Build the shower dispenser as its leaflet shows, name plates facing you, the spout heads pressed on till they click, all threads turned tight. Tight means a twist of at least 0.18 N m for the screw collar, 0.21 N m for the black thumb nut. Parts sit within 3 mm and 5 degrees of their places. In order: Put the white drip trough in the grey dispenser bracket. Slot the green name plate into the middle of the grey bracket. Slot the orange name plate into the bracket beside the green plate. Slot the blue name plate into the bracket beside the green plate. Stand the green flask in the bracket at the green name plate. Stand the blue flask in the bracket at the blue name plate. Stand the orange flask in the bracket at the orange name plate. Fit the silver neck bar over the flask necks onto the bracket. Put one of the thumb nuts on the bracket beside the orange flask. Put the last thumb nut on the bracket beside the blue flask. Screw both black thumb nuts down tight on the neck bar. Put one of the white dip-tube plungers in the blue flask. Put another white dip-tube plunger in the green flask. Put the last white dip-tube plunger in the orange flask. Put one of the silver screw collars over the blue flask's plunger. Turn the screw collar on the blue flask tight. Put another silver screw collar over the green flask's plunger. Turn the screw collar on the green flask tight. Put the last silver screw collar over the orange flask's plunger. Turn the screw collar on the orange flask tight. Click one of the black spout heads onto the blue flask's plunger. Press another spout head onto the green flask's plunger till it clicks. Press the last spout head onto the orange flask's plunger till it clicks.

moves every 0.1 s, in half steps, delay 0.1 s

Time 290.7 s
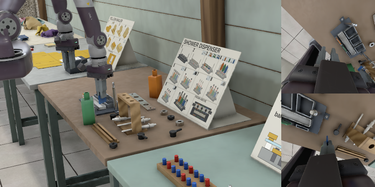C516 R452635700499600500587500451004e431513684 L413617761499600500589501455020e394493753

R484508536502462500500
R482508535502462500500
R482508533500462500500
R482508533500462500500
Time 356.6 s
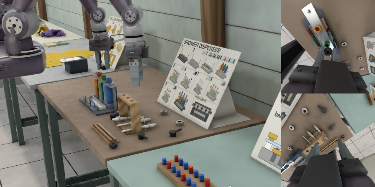C516 R492608642499600501485501401061e447497648 L451616750500600499598500482026e410501750

L455498602504464501500
L460498591502468501500
L471498569502476501500
L481500545502478501500
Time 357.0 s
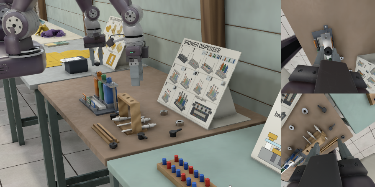C516 R492608642499600501485501401061e447497648 L442616770500600499600500507026e406500760

L490500522501450502500
L496498507499416502500
L498498501500400500500
L498498499501398498500
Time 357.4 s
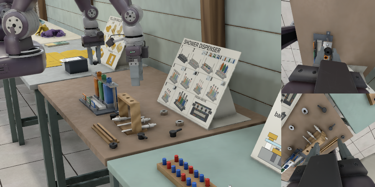C516 R492608642499600501485501401061e447497648 L440616774499600499586501550026e406500762

L498498499501398498500
L498498499500398500500
L498498501500396500500
L498498501500404500500
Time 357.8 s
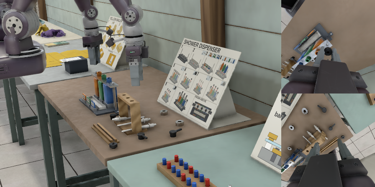C516 R492608642499600501485501401061e447497648 L440616774500600500537500593026e405500762

L498498501500440500500
L498500499500478500500
hold
hold
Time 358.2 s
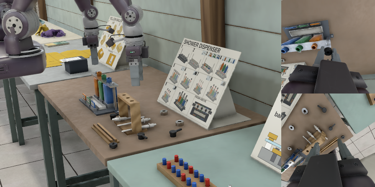C516 R492608642499600501485501401061e447497648 L440616774499600500491500600026e406500762

hold
L498498501
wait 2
L496514499
L495528496
L495532496
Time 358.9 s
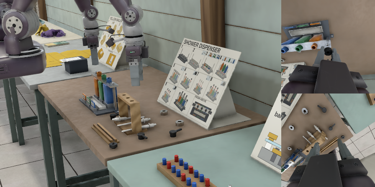C516 R492608642499600501485501401061e447497648 L440617774499600500491500600026e406501762

L496526499
L496516499
L496506499
L498502499
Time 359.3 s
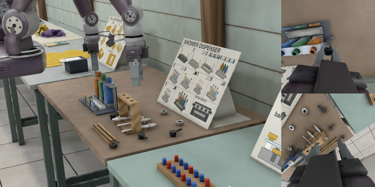C516 R492608642499600501485501401061e447497648 L440623774499600500491500600026e409504763

L498502501
L498502501
L498502501
L498502499
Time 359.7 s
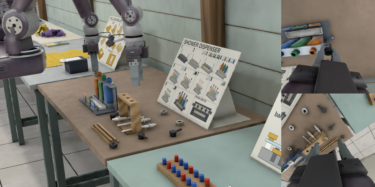C516 R492608642499600501485501401061e447497648 L440624774499600500491500600026e409505763

L498502499
hold
L498500501
hold
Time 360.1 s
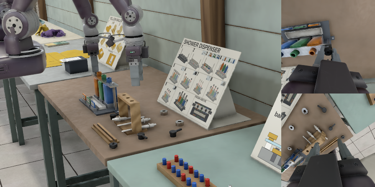C516 R492608642499600501485501401061e447497648 L440625774500600500491500600026e410505763

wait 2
R488512492500494500482
R474530480500486500500
R461552468500476500500
R450566461500468500500
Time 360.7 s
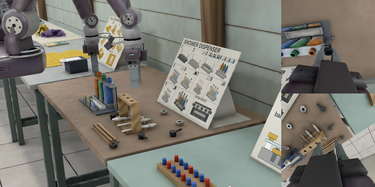C516 R488612639499600501492501400043e448499645 L440625774500600500491500600026e410505763

R444574454500464500500
R441578451499462498500
R439580452499462498500
R441576452498462499500
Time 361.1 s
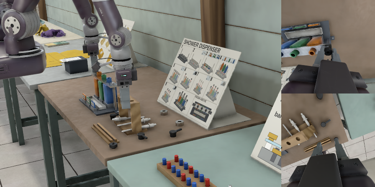C516 R479627630499600501515501401043e450506638 L440625774500600500491500600026e410505763

R444572453498464499500
R451566459498470499500
R466552474498480499500
R483536487498484499500
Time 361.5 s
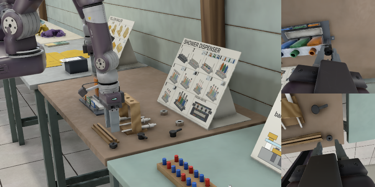C516 R466644620499600501542501409043e451519626 L440625773500600500491500600026e410506763

R493518496498462499500
R496504501499434498500
R498496501499420498500
R498496499500416500500
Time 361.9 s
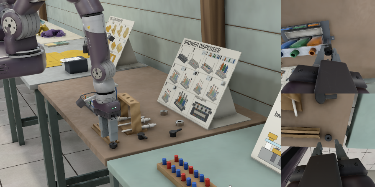C516 R465648619500600500570500429043e451522625 L440625774499600500491500600026e410506763

R498498499500414500500
R498498501500414500500
R498498501500416500500
R498498501500422500500
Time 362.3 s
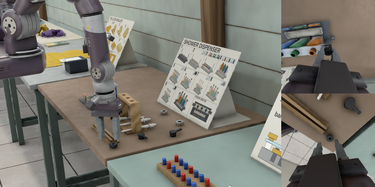C516 R465648619500600500599500485043e452522625 L440625773499600500491500600026e410506763

R498498501500452500500
hold
hold
hold
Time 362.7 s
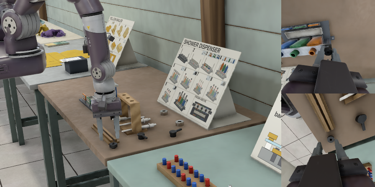C516 R465648619499600500599501514043e452522625 L440625774500600500491500600026e410506763

hold
hold
R501500502498494499500
R505502504499488498500
R507506504501482498500
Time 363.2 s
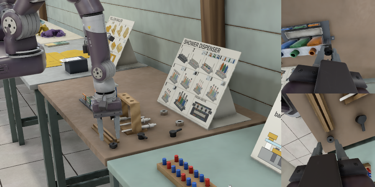C516 R466648619500600500599500517043e452522626 L440625774500600500491500600026e410506763

R507510504500480500500
R508518502500484500500
R503528503501492498500
R501530502
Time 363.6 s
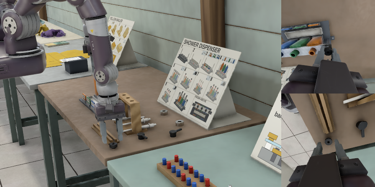C516 R468652620500600500596500529043e454525626 L440625774500600500491500600026e410506763

R499524502498498499500
R498512501
R498502501
hold
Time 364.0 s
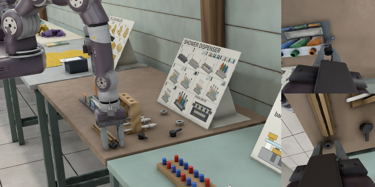C516 R468656620500600500595500530043e455530625 L440625774499600500491500600026e410506763

R498498499500502500460
R498498499500502500460
R498498501500500500461
R498498501
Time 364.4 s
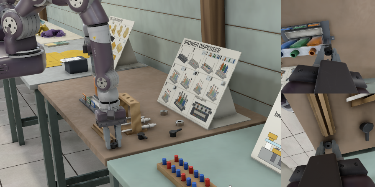C516 R468656620500600500596500529026e455530625 L440625774500600500491500600026e410506763

hold
hold
R498478501501496498500
R498456501500490500500
R498432499500478500500
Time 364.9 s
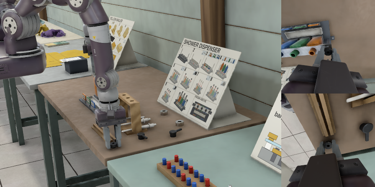C516 R468655620500600500595500530026e455528625 L440625774499600500491500600026e410506763

R498416499500468500500
R496406501500464500500
R496400505499462502500
R497404518501462502500
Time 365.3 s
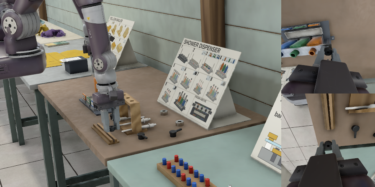C516 R468638620501600499587499549026e449513628 L440625774499600500491500600026e410506763

R497410534501462502500
R496430559501462502500
R495452579501462502500
R497472595502460501500
